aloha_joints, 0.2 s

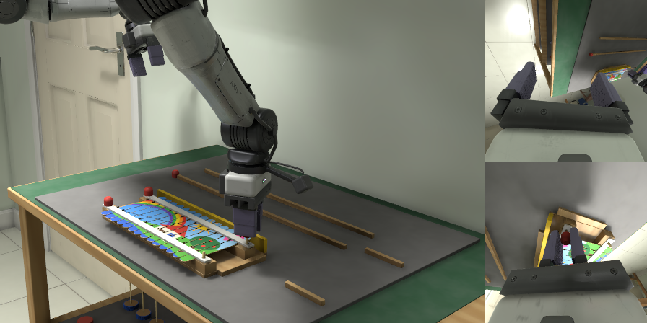R joints -21 54 -36 95 33 -47 79, 170 -414 68, 0 0 -100, -69 -72 0, 17. L joints -33 24 14 122 50 -85 15, 223 330 235, 10 -38 -92, 22 -89 40, 94. Torso joints 657. Base. Camera -268 -1322 492, 41 87 -29, 91 -42 1
[-0.584, 0.420, 0.239, 2.138, 0.871, -1.477, 0.269, 1.00, -0.363, 0.935, -0.631, 1.655, 0.570, -0.822, 1.376, 0.18, 0.657, 0.000, 0.000, 0.000]

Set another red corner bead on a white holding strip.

[-0.584, 0.420, 0.239, 2.138, 0.871, -1.476, 0.269, 1.00, -0.358, 0.926, -0.634, 1.640, 0.570, -0.816, 1.370, 0.13, 0.657, 0.000, 0.000, 0.000]
